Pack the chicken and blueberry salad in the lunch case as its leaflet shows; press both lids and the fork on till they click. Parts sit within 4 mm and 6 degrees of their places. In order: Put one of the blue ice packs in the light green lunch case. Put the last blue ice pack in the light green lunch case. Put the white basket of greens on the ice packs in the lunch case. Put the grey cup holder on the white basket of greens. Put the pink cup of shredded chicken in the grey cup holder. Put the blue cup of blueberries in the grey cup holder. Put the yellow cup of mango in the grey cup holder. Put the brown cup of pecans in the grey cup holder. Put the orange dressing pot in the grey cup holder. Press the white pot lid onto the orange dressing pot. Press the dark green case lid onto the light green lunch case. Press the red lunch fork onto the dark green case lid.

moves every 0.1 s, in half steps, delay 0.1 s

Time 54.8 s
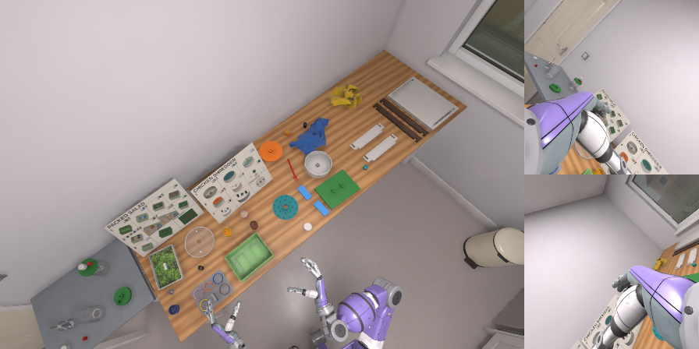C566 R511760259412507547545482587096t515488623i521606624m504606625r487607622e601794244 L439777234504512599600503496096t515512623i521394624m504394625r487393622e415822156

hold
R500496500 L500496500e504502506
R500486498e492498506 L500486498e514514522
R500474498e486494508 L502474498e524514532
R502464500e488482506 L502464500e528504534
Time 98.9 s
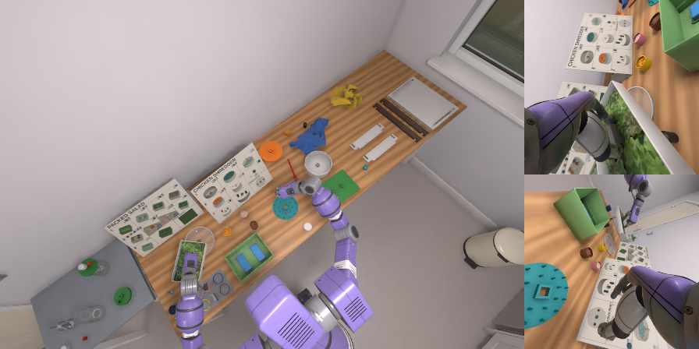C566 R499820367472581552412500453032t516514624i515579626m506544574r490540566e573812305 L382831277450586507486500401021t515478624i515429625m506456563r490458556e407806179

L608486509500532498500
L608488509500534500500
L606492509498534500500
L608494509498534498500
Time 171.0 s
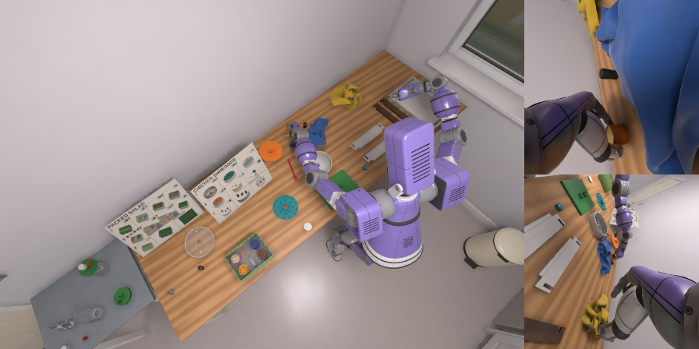C566 R666809500480581556406500466035t515512624i515581625m506544574r490540566e709790417 L511860482435573524457491410020t515479624i515431625m507456572r490460564e544812378

L496462492m500500497r500500497
L494446482m500500497
L488436466m500500497r500500497
L482432448
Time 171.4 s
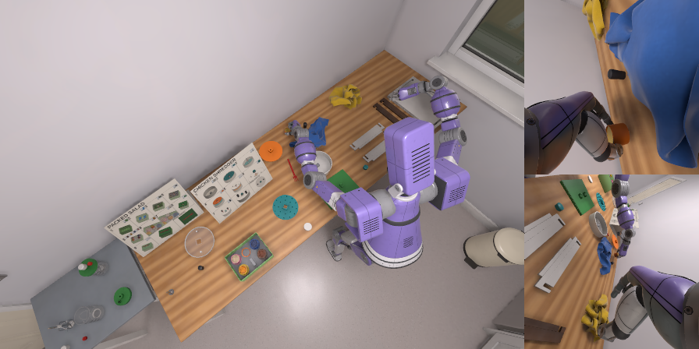C566 R666809500480581556406500466035t515512624i515581625m506544574r490540566e709790417 L510852480435572524457491410019t515478624i515431625m507456569r490460561e541813375

L479432434m500500497r500499497
L477438426
L475446422m500500497
L475452418498502500500m500499498r500499499
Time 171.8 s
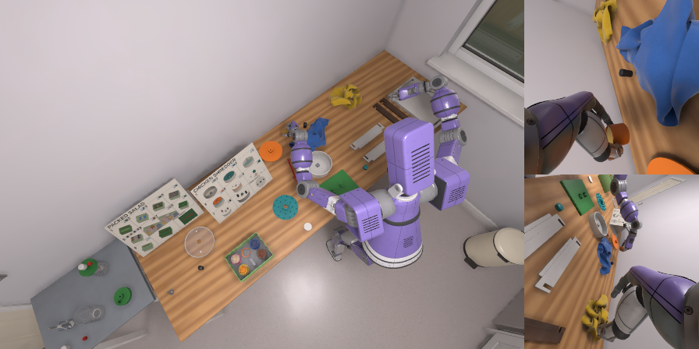C566 R666809500480581556406500466035t515512624i515581625m506544574r490540566e709790417 L507838467435572524457491410020t515478624i515431625m507456565r490459557e531816363

L473458416
L473462414
L473470416m500500499r499499499
L473476418
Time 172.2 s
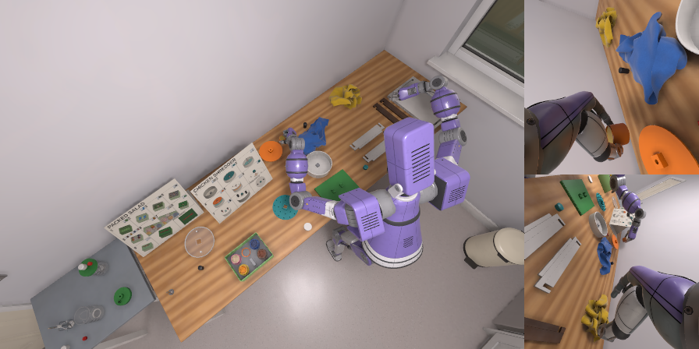C566 R666809500480581556406500466035t515512624i515581625m506544574r490540566e709790417 L501829449435572525456491411020t515478624i515431625m507455563r490458557e521817349

L479484430
L482490444
L488496464e492502468
hold
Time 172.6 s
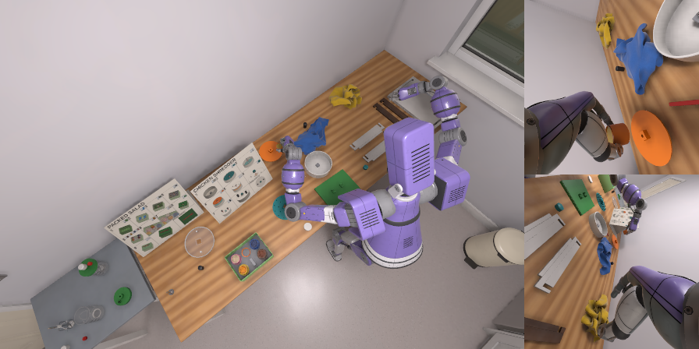C566 R666809500480581556406500466035t515512624i515581625m506544574r490540566e709790417 L497825434436572525456491411020t515478624i515431625m507455562r489457556e515816335

hold
hold
hold
B500500503
